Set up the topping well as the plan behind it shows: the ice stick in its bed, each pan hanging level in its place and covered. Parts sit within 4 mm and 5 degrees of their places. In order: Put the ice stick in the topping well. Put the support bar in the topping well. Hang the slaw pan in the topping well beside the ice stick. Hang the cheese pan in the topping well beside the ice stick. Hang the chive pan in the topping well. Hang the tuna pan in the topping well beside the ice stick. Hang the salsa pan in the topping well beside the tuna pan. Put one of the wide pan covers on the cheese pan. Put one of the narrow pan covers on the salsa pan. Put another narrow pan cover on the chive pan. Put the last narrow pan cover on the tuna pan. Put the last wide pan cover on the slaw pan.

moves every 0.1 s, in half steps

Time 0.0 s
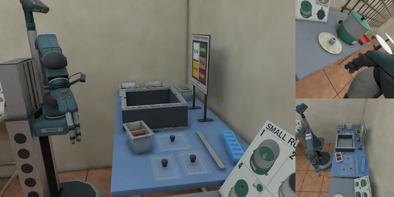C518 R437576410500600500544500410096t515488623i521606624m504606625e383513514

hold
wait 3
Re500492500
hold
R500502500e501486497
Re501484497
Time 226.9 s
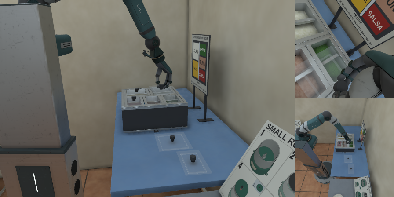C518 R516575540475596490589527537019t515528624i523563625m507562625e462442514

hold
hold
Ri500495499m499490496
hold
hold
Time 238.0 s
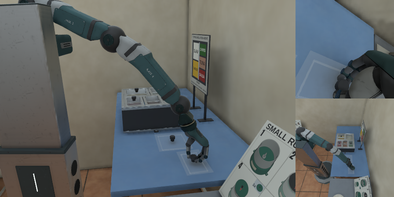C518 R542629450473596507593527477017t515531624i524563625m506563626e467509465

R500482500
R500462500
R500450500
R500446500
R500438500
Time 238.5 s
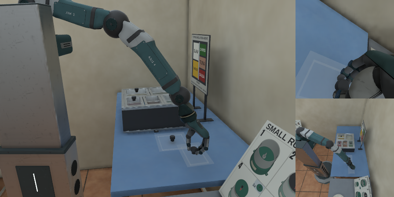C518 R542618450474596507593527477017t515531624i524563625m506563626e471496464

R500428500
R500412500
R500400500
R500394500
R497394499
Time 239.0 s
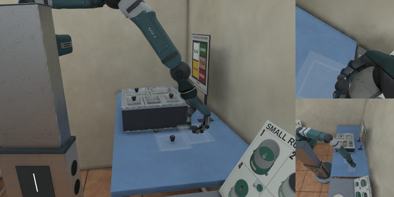C518 R542594450474596506594526477017t515531624i524563625m506563626e473470464

R490396501
R476402504
R445428512
R417458516501502502500
R401482519
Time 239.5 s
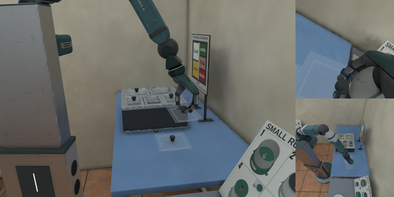C518 R529575453474596507593526476017t515531624i524563625m506563626e467445465

R399494520
R403500519
R411500518
R429500515
R449500510
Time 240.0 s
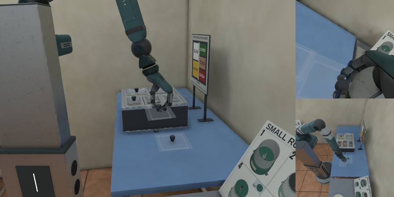C518 R506575458474596507593527476017t515531624i524563625m506563626e462434465

R475500506t501513496i498493498m500491496
R492502502
hold
R500500500
hold
B506500501
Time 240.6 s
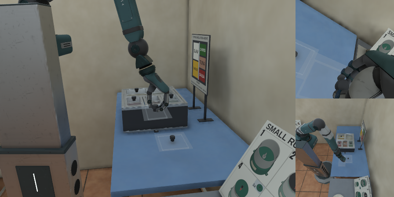C518 R504575458474596507593527476017t515531624i523563625m506563626e461433465

B515500503
B526500506
B537500508
B546500510
B554501511
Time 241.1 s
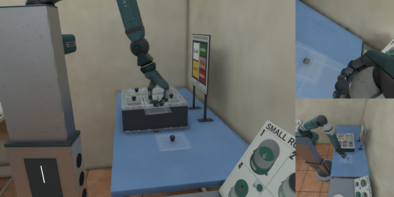C518 R505575475473596506594527478017t515531624i523563625m506563626e462434482

B560501513
B565501512
B567501512
B568501513
B567501513
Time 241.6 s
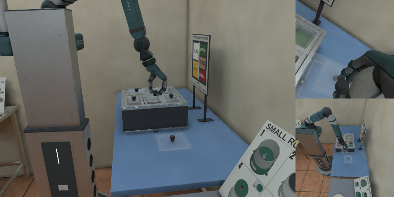C518 R506575515473596505595527482017t515531624i523563625m506563626e463434520

B564501512
B559501511
B553501509
B545500508
B535500506
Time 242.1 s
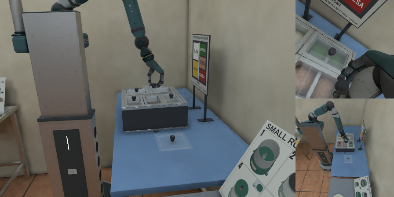C518 R505575550473596504595527486017t515531624i523563625m506563626e462434553

B525500505
B514500503
hold
hold
hold
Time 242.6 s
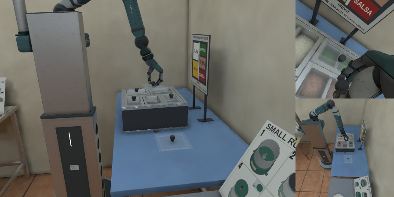C518 R505575558473596504595527487017t515531624i523563625m506563626e462434560

hold
hold
R497500497503506501500
R496506493503510503500
R494524494504512505500
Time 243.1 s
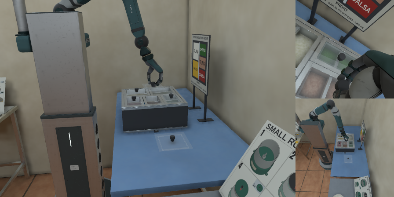C518 R504575557472596506594529484017t515531624i523563625m506563626e462434560

R496544495504512505500
R499552496t500513497i499492498
R499552496
R497546499
R498538501
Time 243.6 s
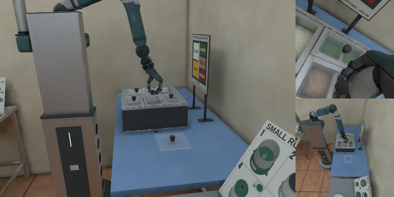C518 R504588557470595509593531479017t514530624i523563625m506563626e467445558

R500522500
hold
hold
hold
hold
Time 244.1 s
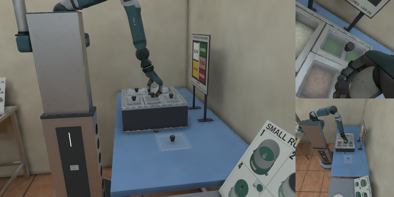C518 R504591557470595509593531479017t514530625i523563625m506563626e468447558

R500500500503504501500
R502500499503506501500
R502504499503506501500
R500510500501504502500
R500514500501502502500
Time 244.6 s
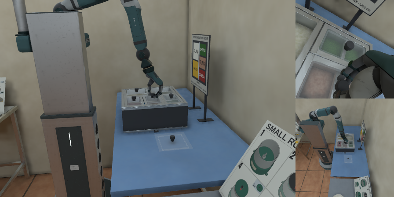C518 R504592557469594512591533476017t514530625i523563625m506563626e468448558

R500516500
hold
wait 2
Rt501511497i499495498m500493497
R501502502t500504499i500498499m500498499
Rt500499500i500501500m500501500
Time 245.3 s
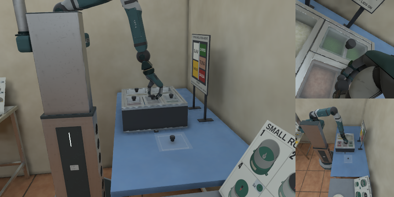C518 R504594557469594512591533476018t515530625i523563625m506562625e469450558

Rt500497500i500503500m500503500
Rt500495500i500506500m500506500
Rt500489500i500514501m500513500
Rt500491500i500515501m501514500
Rt501494500i500515501m501514501
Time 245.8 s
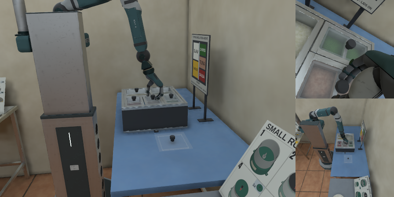C518 R504594557469594512591533476037t514519625i523570625m506572624e469450558

Rt501499500i501514501m501511501
Ri501513501
R500502500m501507501
R500484500i502512501
R503462501t500498500i502512500m501506501
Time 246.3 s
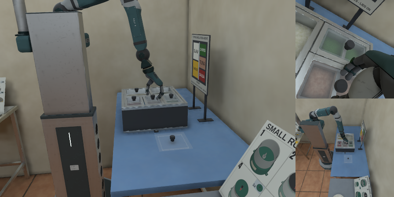C518 R504591557469594512591533476048t515519625i524583626m507581625e468448558

R503438501i501500500m500499501
R498426501i500493500m499496500
R498432501i499491500m499494500
R500448500
R502472499
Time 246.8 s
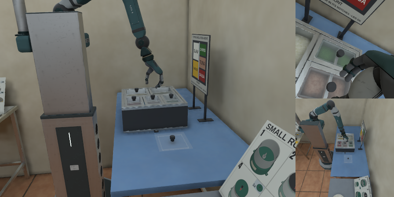C518 R504575557470594512591533476044t515517625i524577625m506577625e462434559

hold
hold
hold
B497500499
B486500495
B472500490
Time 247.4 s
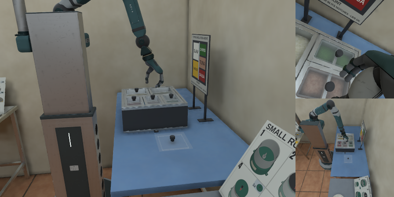C518 R504575555469594512591533475044t515517625i524577625m506576625e462434556

R500500494 B458501485
B448501480
B441501479
B440501479
B442501479
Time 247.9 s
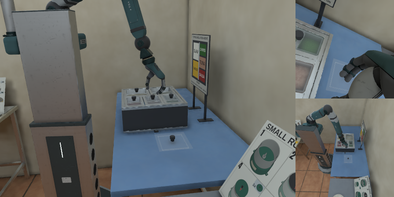C518 R504575519470594514589533469044t515517625i524577625m506576625e462434524

B448501481
B458501485
B471500490
B486500496
hold
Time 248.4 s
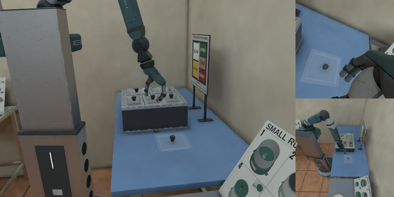C518 R503575494471594516588533465044t515517625i524577625m506576625e461434502

hold
hold
hold
hold
hold
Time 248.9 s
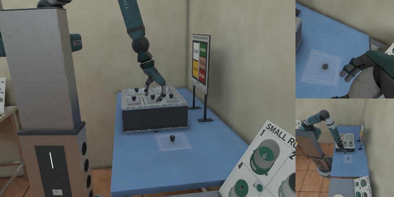C518 R503575494471594516588533465044t515517625i524577625m506576625e461434502

R520500502497496499500
R543500503497490497500
R564504504497486497500
R580514508494482496500
R581536510494482496500
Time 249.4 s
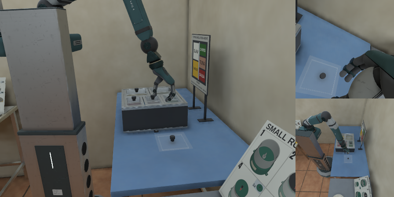C518 R515576495472595510591530473044t515517625i524577625m506576625e464439504

R571558511496484495500
R544582507497490497500
R520596504
R504600501
R500596500
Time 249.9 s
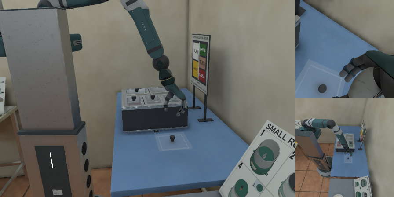C518 R526597496472596506594529480044t515517625i524577625m506576625e472461504

R498590501
R498582501
R500566500
R500546500
R497524499
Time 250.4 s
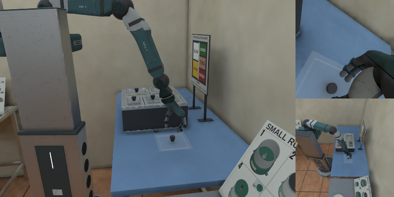C518 R526617496472596506594528480044t515517625i524577625m506576625e474479504

R497508499499500498500
hold
R500500500
R500502500
R500514500
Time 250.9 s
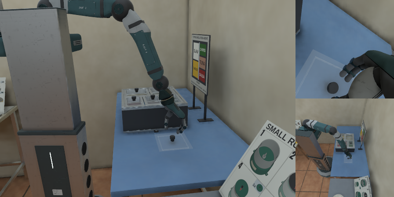C518 R526618496473596506594528480044t515517625i524577625m506576625e474481504

R500528500
R500536500
R500538500
R500536500
R500530500
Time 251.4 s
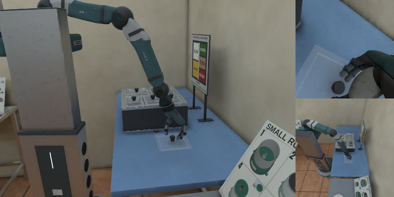C518 R526627496473596506594528480044t515517625i524577625m506576625e473490504

R500518500
hold
hold
Rt500504500i500496500m500495500
hold
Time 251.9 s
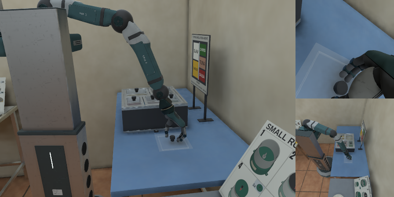C518 R526629496473596506594527480040t515519625i524574625m506574625e472492504

Rt500504500i500496500m500495500
Rt500505500i500496500m500495500
Rt500505500i500496501m500495500
Rt500505500m500495500
Rt500505500i500495500m500495500
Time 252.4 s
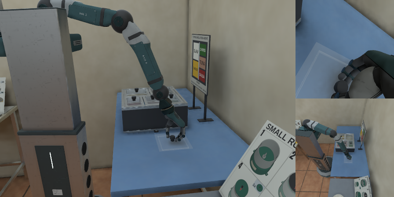C518 R526629496473596506594527480027t516525625i524568626m506566625e472492504

Rt500506500i500493500m500495500
Rt500506500i500493500m500495500
Rt500501500i500494500m500500499
Rt500505499i500498499m500498499
Rt500511497i499496498m500495498
Rt501516495i499494498m500493498
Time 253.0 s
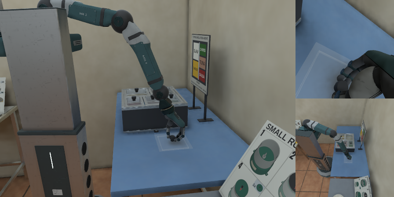C518 R526629496473596506594528480020t515529625i524563626m506564625e472493504

Rt501513496i499495498m500494498
Ri499493498m500493498
hold
hold
hold
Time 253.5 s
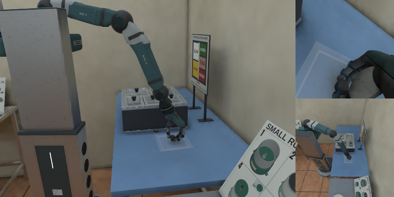C518 R526629496473596506594528480018t516530624i524563625m507563626e472493504

hold
R499498498
hold
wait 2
R500482500
R500464500
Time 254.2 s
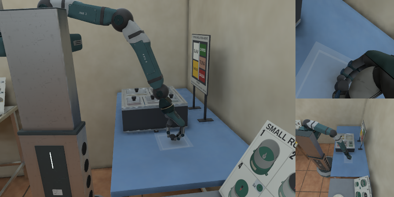C518 R526627496473596506594527480018t516530624i524563625m507563626e473491504

R500452500
R498450501t501512497m499493497
R500442500t501514496i499493498m499492497
R500434500t501515496i499492498
R500418500t502516495m500492496
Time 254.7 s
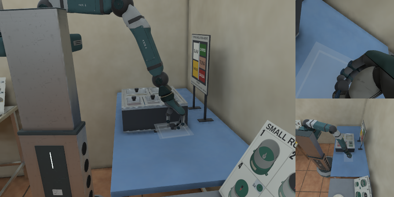C518 R526611496474596506594527479017t515530624i524562625m506562626e474476504

R500406500
R500400500
R500398500
R498398501
R493400504
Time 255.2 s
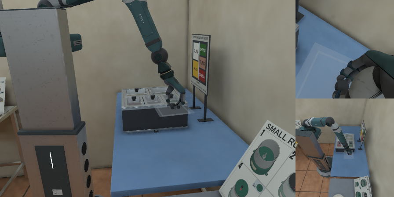C518 R526585496474596506594527479017t516530624i524562626m507563625e470452504

R476422516500498500500
R461446527500496500500
R457472531501496502500
R466490526501496502500
R480500515
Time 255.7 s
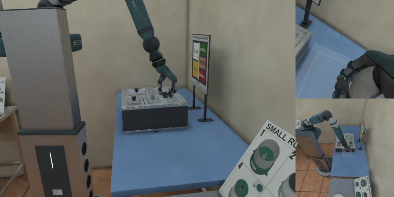C518 R517575502474596505595527482017t516530624i524562626m507563625e465437508

hold
hold
hold
B502500500
B509500501
B519500501
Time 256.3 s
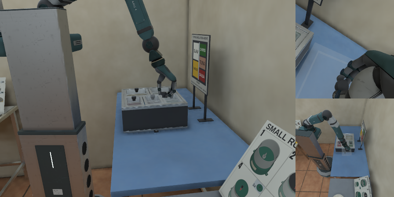C518 R516575503473596505595527482017t516530624i524562626m507563625e465437510

B530500503
B540500504
B549500505
B555500505
B561500505
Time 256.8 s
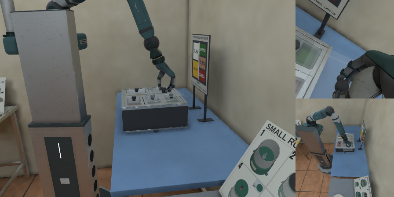C518 R518575527473596505595527483017t516530624i524562626m507563625e466437533

Ri498491497 B565500506
B568501506
B569501506
B569500504
B566500503
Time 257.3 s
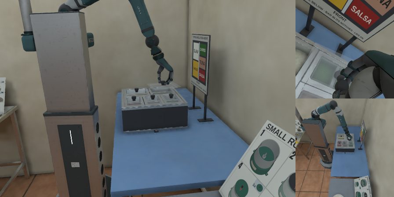C518 R520575566473596504595527485017t516530624i524562625m507563625e468437570

B562500505
B557500505
B550500504
B542500504
B533500503
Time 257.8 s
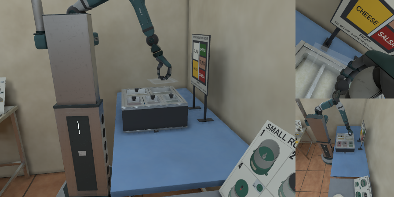C518 R521575597473596504595527487017t516530624i524562625m507563625e468437600

B523500502
B512500501
hold
hold
hold
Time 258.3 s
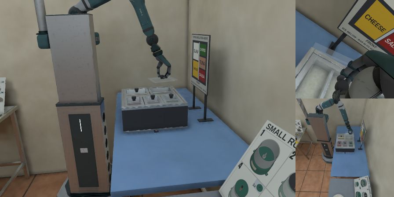C518 R521575603473596504595527487017t516530624i524562625m507563625e469437606

hold
hold
R497500499503506501500 B500500500
R497506497505512503500
R497524497505514503500
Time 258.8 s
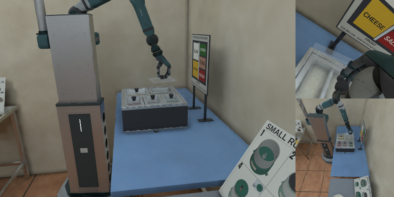C518 R520575603472596506595528484017t516530624i524562625m507563625e469438606

R496542499505514503500
R497554499
R500554500
R500548500500500500500
R498540501
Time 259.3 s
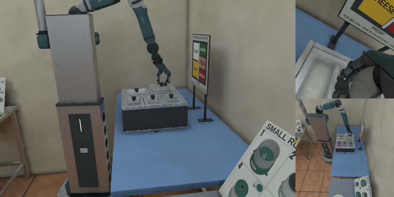C518 R520588603471595510593530478017t516530624i524562625m507563625e473448605

R498522501
R500506500
hold
hold
R499506498
